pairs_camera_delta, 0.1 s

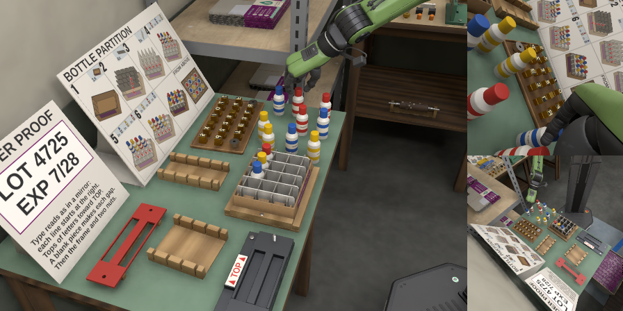R 168 -172 1180, -1 50 87, -99 14 -10, 15, tips 15 25 124, 15 68 126, 6 43 74, -10 40 66. Base. Camera 688, -5 -78 -62

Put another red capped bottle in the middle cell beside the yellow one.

position x=+0 y=+0 z=+0 grip=-4 thumb thumb_x=+0 thumb_y=+5 thumb_z=+0 index index_x=+0 index_y=-5 index_z=+0 middle middle_x=+0 middle_y=+0 middle_z=-1 ring ring_x=+0 ring_y=+0 ring_z=-1 | base forward=+0 left=+0 turn_left=+0.0
